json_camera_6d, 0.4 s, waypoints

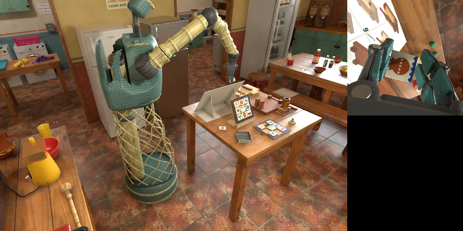R 510 -336 1891, 5 76 65, 16 -65 74, 51. Base. Camera 1001, -5 -85 -53
{"arm": {"position": [0.510, -0.336, 1.891], "rotation": [-0.986, -0.062, 0.156, 0.158, -0.648, 0.745], "gripper": 0.051}, "base": [0.000, 0.000, 0.000]}

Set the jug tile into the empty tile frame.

{"arm": {"position": [0.538, -0.389, 1.796], "rotation": [-0.834, -0.146, 0.532, 0.460, -0.717, 0.524], "gripper": 0.041}, "base": [0.000, 0.000, 0.000]}
